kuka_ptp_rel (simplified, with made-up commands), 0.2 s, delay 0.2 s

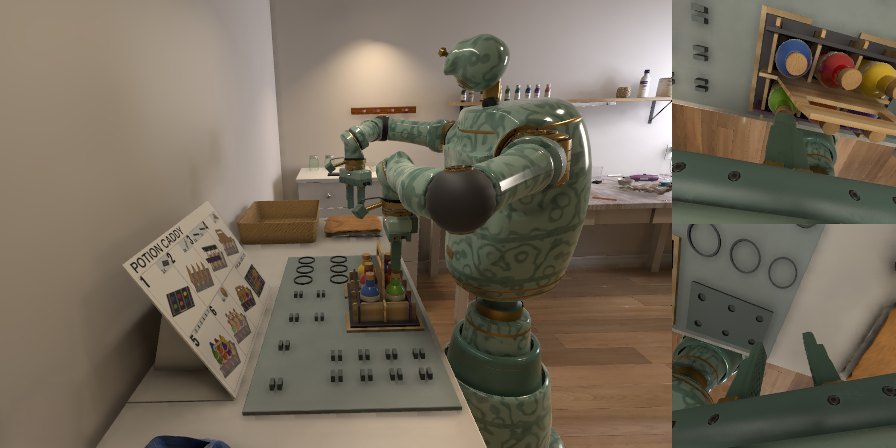R joints 106 53 -98 125 126 -104 70, 398 -211 183, -1 0 -100, 57 -82 -1, 42. L joints 94 50 -92 138 119 -107 122, 333 176 147, -1 0 -100, -1 -100 0, 0. Torso joints 306. Base. Camera 470 970 496, -1 -95 -30, -100 1 -3

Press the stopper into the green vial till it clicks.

R: PTP_REL {A1 -0.02, A2 -0.02, A3 0.00, A4 -0.06, A5 0.00, A6 0.00, A7 -0.04}
L: PTP_REL {A1 -1.22, A2 -0.02, A3 -0.37, A4 -0.24, A5 -1.68, A6 0.44, A7 -0.35}
L: GRIP(0.5)
